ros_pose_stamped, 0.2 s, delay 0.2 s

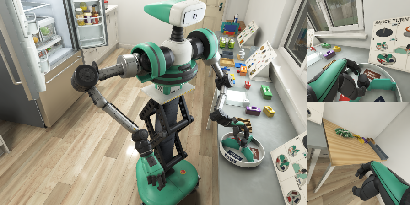R 349 -405 136, 18 -3 -98, 97 -17 18, 29, tips 15 25 124, 23 69 125, 7 69 126, -10 40 66, -22 39 60. L 424 166 109, 52 5 -85, -14 -98 -14, 43, tips 15 -18 124, 23 -76 126, 6 -76 125, -10 -40 66, -21 -39 59. Base. Camera 739 -776 943, -62 53 -58, 64 77 2
right_pose: {position: {x: 0.3493, y: -0.4048, z: 0.1360}, orientation: {x: 0.763, y: 0.640, z: 0.058, w: 0.068}}
right_gripper: {position: 0.0294}
right_thumb: {thumb_x: 0.0151, thumb_y: 0.0247, thumb_z: 0.1242}
right_index: {index_x: 0.0233, index_y: 0.0689, index_z: 0.1255}
right_middle: {middle_x: 0.0065, middle_y: 0.0693, middle_z: 0.1255}
right_ring: {ring_x: -0.0097, ring_y: 0.0400, ring_z: 0.0657}
right_little: {little_x: -0.0217, little_y: 0.0390, little_z: 0.0596}
left_pose: {position: {x: 0.4241, y: 0.1663, z: 0.1094}, orientation: {x: -0.958, y: 0.089, z: -0.267, w: 0.050}}
left_gripper: {position: 0.0434}
left_thumb: {thumb_x: 0.0146, thumb_y: -0.0176, thumb_z: 0.1242}
left_index: {index_x: 0.0235, index_y: -0.0761, index_z: 0.1257}
left_middle: {middle_x: 0.0059, middle_y: -0.0758, middle_z: 0.1253}
left_ring: {ring_x: -0.0099, ring_y: -0.0403, ring_z: 0.0659}
left_little: {little_x: -0.0210, little_y: -0.0393, little_z: 0.0592}
base: {forward: 0.0000, left: 0.0000, turn_left: 0.000}

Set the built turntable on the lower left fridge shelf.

right_pose: {position: {x: 0.3493, y: -0.4047, z: 0.1363}, orientation: {x: 0.763, y: 0.640, z: 0.058, w: 0.068}}
left_pose: {position: {x: 0.4347, y: 0.1672, z: 0.0906}, orientation: {x: -0.958, y: 0.090, z: -0.268, w: 0.050}}
left_gripper: {position: 0.0437}
left_thumb: {thumb_x: 0.0145, thumb_y: -0.0177, thumb_z: 0.1242}
left_index: {index_x: 0.0235, index_y: -0.0759, index_z: 0.1257}
left_middle: {middle_x: 0.0059, middle_y: -0.0760, middle_z: 0.1253}
left_ring: {ring_x: -0.0100, ring_y: -0.0403, ring_z: 0.0660}
left_little: {little_x: -0.0215, little_y: -0.0393, little_z: 0.0585}
base: {forward: 0.0000, left: 0.0002, turn_left: 0.000}
